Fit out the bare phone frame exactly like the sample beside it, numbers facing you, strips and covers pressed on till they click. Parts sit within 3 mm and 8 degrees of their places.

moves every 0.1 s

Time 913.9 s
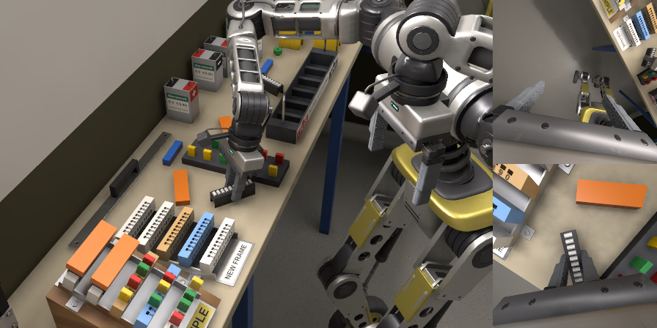C540 R499713483481598491456500590024e509646559 L558628401500600500470500595110e623590375

R498476499
R492465494501496500500e497479495
R484461487500491500500
R476467480500487500500
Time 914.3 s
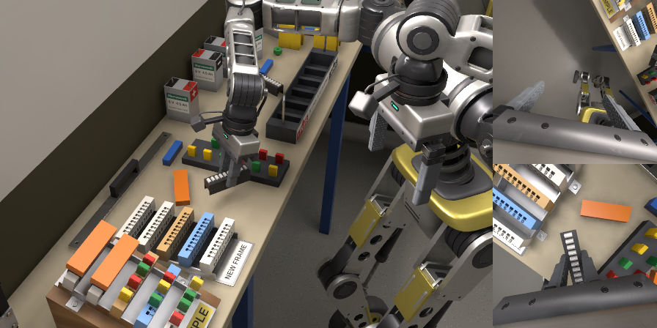C540 R495699480482598490450500587024e508639558 L558628400500600500470500595110e623590375

R471479476500484500500
R468489474500482500500
R468494473500482500500
R468498473500482501500
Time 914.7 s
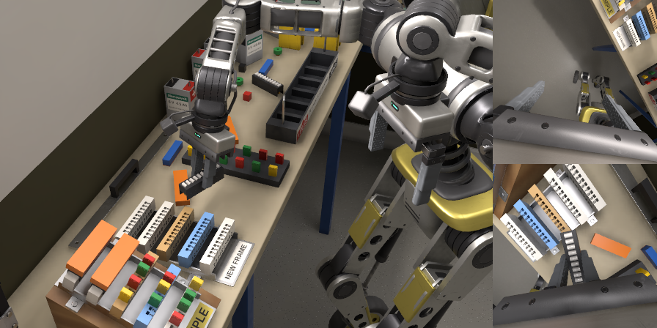C540 R482693469486598486430500571024e506637548 L558628401500600500470500595110e623590375

R468500474499482501500
R468501474499482500500
R469502474500483501500
R471503476500484501500
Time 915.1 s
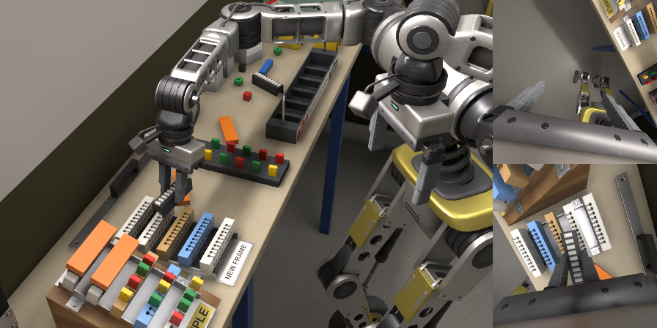C540 R468693458490598482414500551024e505639533 L558628401500600500470500595110e623590375

R475505480500486501500
R484511488500491501500
R493515495500496501500
R498511499
